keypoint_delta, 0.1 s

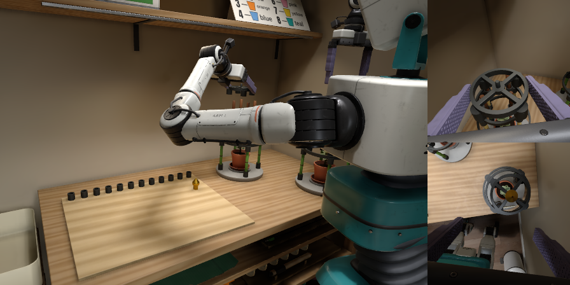R 466 52 1022, 0 100 0, 96 0 28, 128. L 113 105 1129, 47 44 77, 85 0 -52, 97. Base. Camera 483, 1 28 96, 100 -5 0

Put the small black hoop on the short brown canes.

R500500500500500500500500500 L522503538486498514497498496
